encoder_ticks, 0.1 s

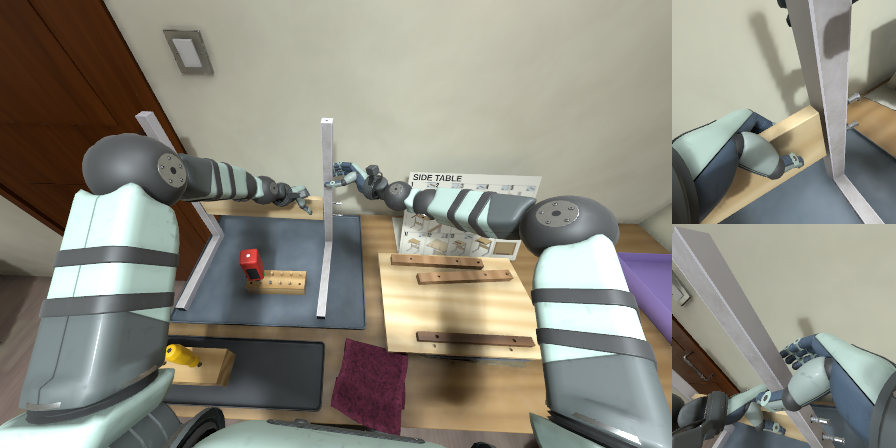R joints 109 16 42 77 -26 4 19, 663 90 314, -2 97 -23, 100 2 1, 56, tips 13 5 104, 18 73 106, 3 74 105, -11 74 102. L joints 125 9 4 84 -17 -2 9, 664 153 183, 2 -46 -89, -100 -3 0, 9, tips 12 -22 105, 18 -44 105, 3 -44 105, -10 -44 102. Torso joints 707. Base. Head 6 48. Camera 159 28 698, 65 5 -76, 10 -100 1
3290,2227,2525,2925,1748,2096,2266,56,13,5,104,18,73,106,3,74,105,-11,74,102,3469,2154,2095,3004,1860,2023,2150,9,12,-22,105,18,-44,105,3,-44,105,-10,-44,102,707,0,0,2048,2111,2592

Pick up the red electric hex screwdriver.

3290,2227,2525,2925,1748,2096,2265,56,13,5,104,18,73,106,3,74,105,-11,75,102,3470,2154,2096,3006,1861,2024,2154,0,19,-71,73,16,-22,92,5,-21,86,-9,-34,97,707,0,0,2048,2111,2592
